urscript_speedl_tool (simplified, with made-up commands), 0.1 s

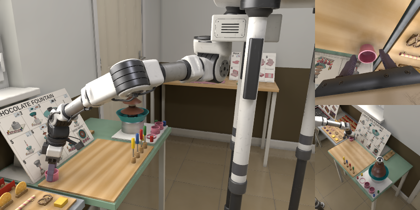R -398 523 851, -25 97 -5, 21 0 -98, 65. Base. Camera 562, 0 29 96, 100 0 0

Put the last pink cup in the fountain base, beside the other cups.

speedl(in_tool([0.000, 0.000, 0.000, 0.00, 0.00, 0.00]), a=5)
rq_move(173)
set_base([0.000, 0.000, 0.00])
